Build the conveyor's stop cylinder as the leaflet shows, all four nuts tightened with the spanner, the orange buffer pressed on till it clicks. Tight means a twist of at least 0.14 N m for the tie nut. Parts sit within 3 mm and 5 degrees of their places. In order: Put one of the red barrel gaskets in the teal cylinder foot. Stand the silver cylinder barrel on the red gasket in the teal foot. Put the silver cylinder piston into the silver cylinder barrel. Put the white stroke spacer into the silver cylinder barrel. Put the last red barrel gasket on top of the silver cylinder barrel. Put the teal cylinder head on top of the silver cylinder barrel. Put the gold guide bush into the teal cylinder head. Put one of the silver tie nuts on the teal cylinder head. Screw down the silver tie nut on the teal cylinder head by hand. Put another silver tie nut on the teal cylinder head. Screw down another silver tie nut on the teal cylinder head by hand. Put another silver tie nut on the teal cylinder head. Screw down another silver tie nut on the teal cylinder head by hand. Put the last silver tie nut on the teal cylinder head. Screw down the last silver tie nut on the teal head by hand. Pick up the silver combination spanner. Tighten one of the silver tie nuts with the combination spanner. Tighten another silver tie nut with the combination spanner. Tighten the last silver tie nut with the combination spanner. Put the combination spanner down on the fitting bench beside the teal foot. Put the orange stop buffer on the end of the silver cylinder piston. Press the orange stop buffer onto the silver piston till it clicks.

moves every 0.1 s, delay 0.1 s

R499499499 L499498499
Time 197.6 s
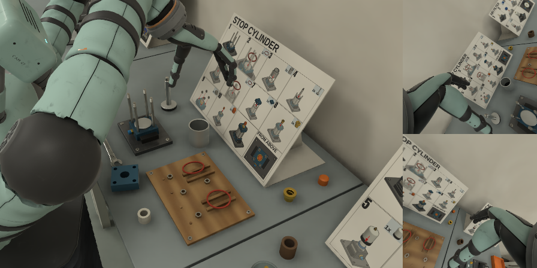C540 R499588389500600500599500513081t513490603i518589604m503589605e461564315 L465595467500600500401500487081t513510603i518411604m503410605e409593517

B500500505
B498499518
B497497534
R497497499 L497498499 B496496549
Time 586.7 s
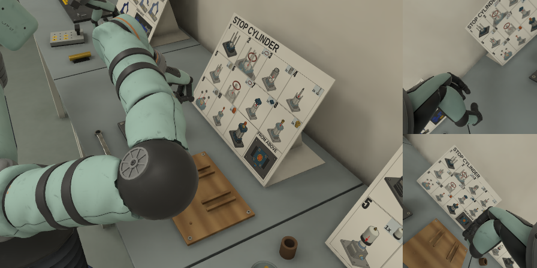C540 R491614398500600501589499546000t518537568i515540604m505537562e484581316 L433619508501600500414500450013t514479591i514443591m505464562e341589512

R526498452
R526501452
R525504453499500500500
R524506454
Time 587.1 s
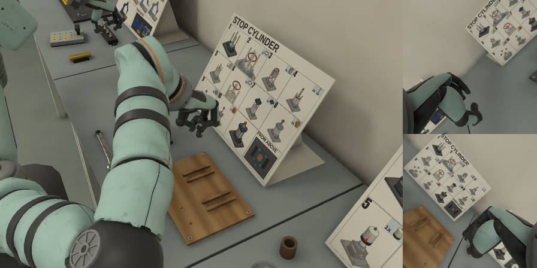C540 R501615379500600501589500546000t518537568i515540604m505537562e473587295 L433619508501600500414500450013t514479591i514443591m505464562e341589512

R522508458
R520510463
R514508473
R508504483
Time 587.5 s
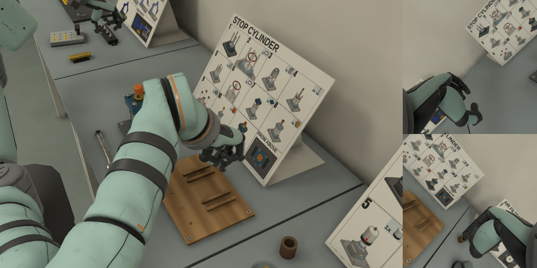C540 R510619363500600500589500546000t518537568i515540604m505537562e462589284 L433619508501600500414500450013t514479591i514443591m505464562e341589512

R503501492
hold
R499499500
hold
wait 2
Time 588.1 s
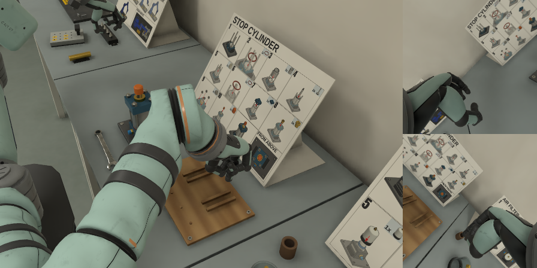C540 R511620361500600500589500546000t518537568i515540604m505537562e460589283 L433619508500600500414500450013t514479591i514443591m505464562e341589512

R499498501
hold
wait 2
Rt500500502i500503501m500500501
Rt499499512i499515503m500501509
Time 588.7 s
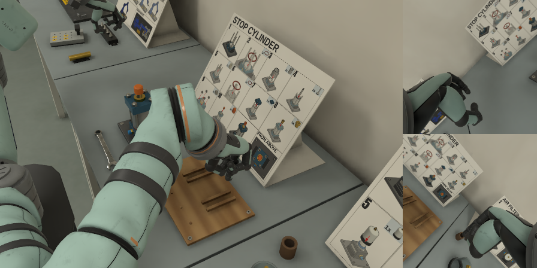C540 R511620362500600500589500546000t518537568i514540605m505537562e461589283 L433619508500600500414500450013t514479591i514443591m505464562e341589512

Rt497486531i499531504m499508527
Rt496462534i501542500m498532539
Rt496454523i503533498m499550532
Rt498466508i504524496m500545517
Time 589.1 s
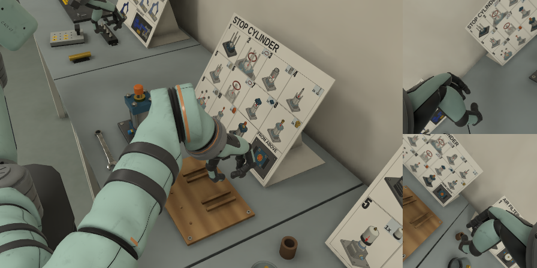C540 R511620362500600500589500546049t514508604i515577607m503562602e461589283 L433619508500600500414500450013t514479591i514443591m505464562e341589512

Rt499483499m500523503
Rt500493499m500510500
hold
hold
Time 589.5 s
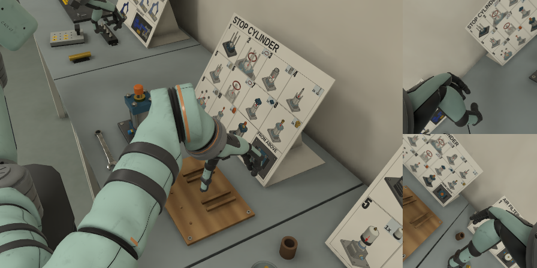C540 R511620362500600500589500546081t513490603i518589604m503588606e461589283 L433619508500600500414500450013t514479591i514443591m505464562e341589512

hold
hold
hold
hold
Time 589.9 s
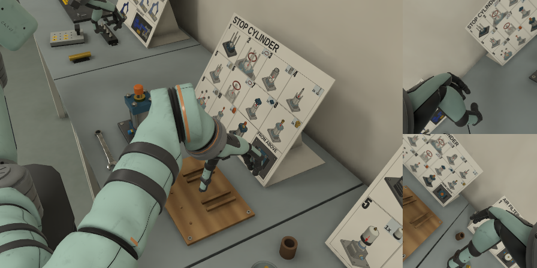C540 R511620362500600500589500546081t513490603i518589604m503589606e461589283 L433619508500600500414500450013t514479591i514443591m505464562e341589512

hold
hold
hold
hold
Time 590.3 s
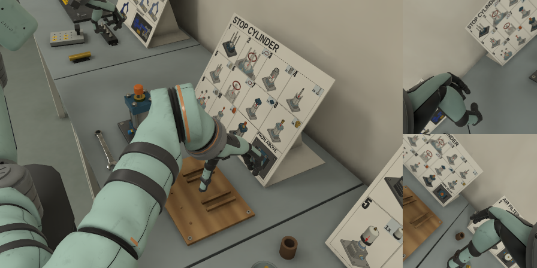C540 R511620362500600500589500546081t513490603i518589604m503589606e461589283 L433619508500600500414500450013t514479591i514443591m505464562e341589512

done
